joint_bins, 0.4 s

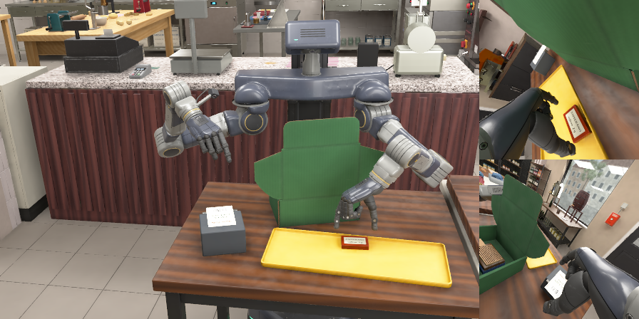R joints 76 80 -43 100 108 -87 -2, 428 -279 211, 9 32 -94, 82 52 26, 55, tips 15 -1 124, 15 95 126, 6 43 74, -10 40 66, -21 39 60. L joints 27 75 -53 69 87 -90 -62, 571 94 66, 20 -1 -98, 7 100 0, 59, tips 15 3 124, 15 -97 125, 6 -44 74, -10 -40 66, -22 -39 60. Torso joints 398. Base. Camera 1811 -98 775, -92 -8 -38, -8 100 -4

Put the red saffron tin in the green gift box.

128 128 128 128 128 128 128 148 128 128 128 128 128 128 128 128 128 128 128 128 128 128 128 130 119 125 130 123 133 124 157 128 128 128 128 128 128 128 128 128 128 128 128 128 128 128 128 128 128 128
